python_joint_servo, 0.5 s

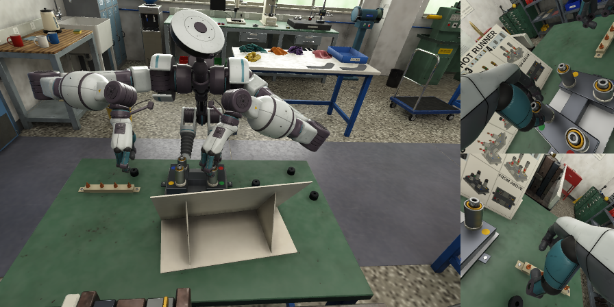R joints 135 68 -84 130 67 -81 64, 661 -246 111, 0 0 -100, 100 0 0, 29, tips 24 24 135, 24 91 136, 8 54 93. L joints 109 41 -53 121 65 -91 39, 692 57 126, 0 0 -100, -87 50 0, 26, tips 20 -35 153, 34 -80 155, 8 -83 155. Torso joints 249. Base. Camera 1422 32 717, -81 9 -58, 7 100 6
right.servo_j([2.351, 1.185, -1.462, 2.274, 1.175, -1.410, 1.109])
right.gripper.move(0.029)
right.move_thumb(0.024, 0.024, 0.135)
right.move_index(0.024, 0.091, 0.136)
right.move_middle(0.008, 0.054, 0.093)
left.servo_j([1.909, 0.709, -0.919, 2.118, 1.131, -1.583, 0.688])
left.gripper.move(0.026)
left.move_thumb(0.020, -0.035, 0.153)
left.move_index(0.034, -0.080, 0.155)
left.move_middle(0.008, -0.083, 0.155)
torso.move(0.249)
base.move(0.000, 0.000, 0.000)

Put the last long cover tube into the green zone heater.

right.servo_j([2.331, 1.309, -1.492, 2.232, 1.175, -1.308, 0.970])
right.gripper.move(0.011)
right.move_thumb(0.024, 0.036, 0.134)
right.move_index(0.026, 0.078, 0.135)
left.servo_j([1.903, 0.711, -0.921, 2.121, 1.125, -1.580, 0.688])
left.gripper.move(0.011)
left.move_thumb(0.022, -0.054, 0.148)
left.move_index(0.033, -0.072, 0.153)
left.move_middle(0.008, -0.072, 0.151)
